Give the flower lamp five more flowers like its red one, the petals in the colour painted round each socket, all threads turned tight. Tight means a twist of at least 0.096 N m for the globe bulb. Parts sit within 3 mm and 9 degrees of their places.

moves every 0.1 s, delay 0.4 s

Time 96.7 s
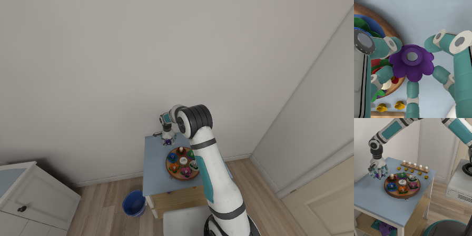C539 R490688405503600505562494578054t500465647i534489646m521528646r479528646l467489647e518563326

R547503485500506499500
R546508485500506500500
R540515487500506500500
R532520490500505500500
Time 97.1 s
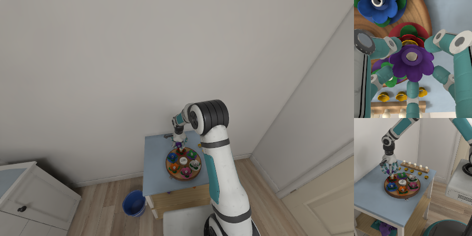C539 R511688398504600505570494571054t500465647i534489646m521528646r479528646l467489647e527556322

R521518492
R513512495500502499500
R506505497
hold
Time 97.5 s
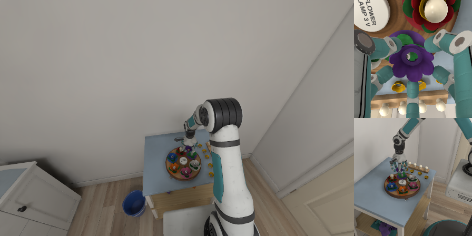C539 R528694393504600505576494565054t500465647i534489646m521528646r479528646l467489647e534555323

hold
hold
R501499500
R501500500
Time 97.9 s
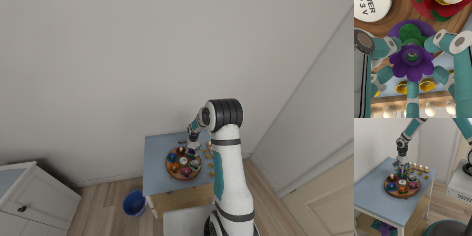C539 R531698391505600504577494563054t500465647i534489646m521528646r479528646l467489647e536556324

R501502500
R501503500499499501500
R501503500
R501504499500500500500
R501504499
R501505499
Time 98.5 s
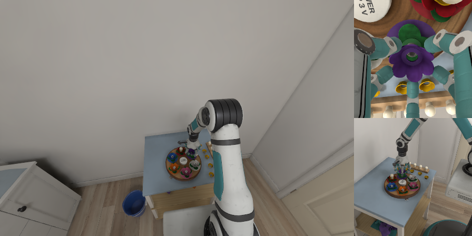C539 R531698392505600504577494564054t500465647i534489646m521528646r479528646l467489647e536557325

R501506500
R501506500t500504498i496501499m498497499r502497499
R500506499
R500505499
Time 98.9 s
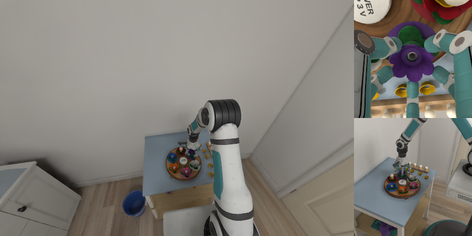C539 R531700392504600504577494564054t500465647i534489646m521528646r479528646l467489647e536558326

hold
hold
hold
hold
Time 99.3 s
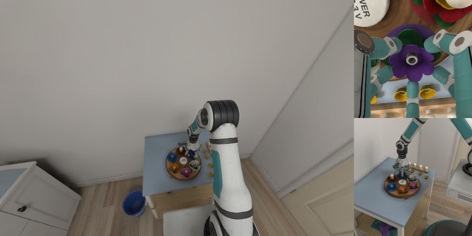C539 R531703392504600504577494564054t500465646i534489646m521528646r479528646l467489646e535560328

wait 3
Rt500501500i498500500m499498500r501498500l502501500
Rt500499500i500500501m500499500r500499500l501500500
Ri501500500m500501500r500501500l499500500
R500499499m500501500r500501500
Rt500499500i501500500m501501500r499501500l499500500
Ri501499500m501501500r499501500l499499500
Rt500497500i503499500m502502500r498503500l497499500
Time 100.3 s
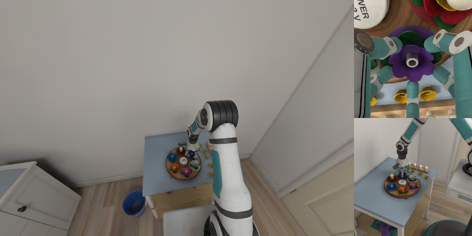C539 R531704392504600504577494564056t500464646i535489647m521529647r479529647l466489647e535560328

Rr498502500
Rt500498500m502502500l497499500
Rt500498501r499501500
R501495499i501500500
